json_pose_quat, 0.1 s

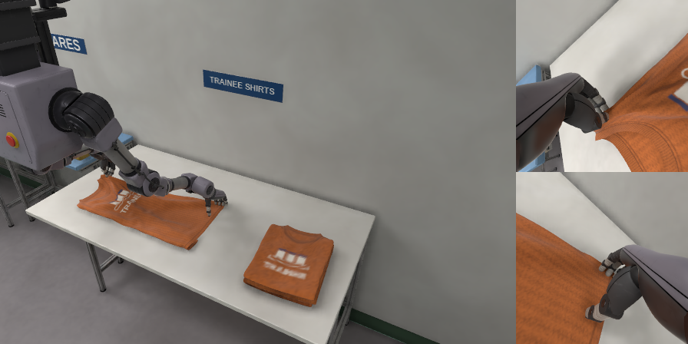R 566 -248 816, 2 0 -100, 99 12 2, 72, tips 15 2 124, 24 89 125, 5 89 125, -15 90 122, -36 86 110. L 479 337 869, -24 0 -97, -97 0 24, 0, tips 15 -43 122, 21 -58 125, 5 -57 125, -11 -53 122, -29 -53 109. Base. Camera -583 -1060 1900, 76 38 -53, 46 -89 2
{"right": {"position": [0.566, -0.248, 0.816], "rotation": [0.006, 0.664, 0.748, 0.005], "gripper": 0.072, "thumb": [0.015, 0.002, 0.124], "index": [0.024, 0.089, 0.125], "middle": [0.005, 0.089, 0.125], "ring": [-0.015, 0.090, 0.122], "little": [-0.036, 0.086, 0.110]}, "left": {"position": [0.479, 0.337, 0.869], "rotation": [0.086, 0.702, -0.702, -0.087], "gripper": 0.000, "thumb": [0.015, -0.043, 0.122], "index": [0.021, -0.058, 0.125], "middle": [0.005, -0.057, 0.125], "ring": [-0.011, -0.053, 0.122], "little": [-0.029, -0.053, 0.109]}, "base": [0.000, 0.000, 0.000]}

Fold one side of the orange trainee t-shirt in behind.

{"right": {"position": [0.561, -0.248, 0.811], "rotation": [0.002, 0.664, 0.748, 0.001], "thumb": [0.015, 0.003, 0.124], "index": [0.024, 0.090, 0.125], "middle": [0.005, 0.090, 0.125], "ring": [-0.014, 0.090, 0.122], "little": [-0.037, 0.090, 0.108]}, "left": {"thumb": [0.019, -0.067, 0.110], "index": [0.020, -0.041, 0.118], "middle": [0.005, -0.048, 0.121], "ring": [-0.011, -0.052, 0.122], "little": [-0.030, -0.053, 0.109]}}
